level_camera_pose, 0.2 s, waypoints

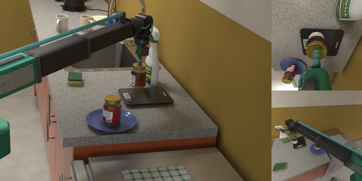R 68 684 1874, 0 100 0, 86 0 51, 0. Camera 831, 3 40 92, 100 -7 0
R517671718500600500586500551000

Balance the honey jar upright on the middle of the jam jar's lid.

R517668719500600500586500551000
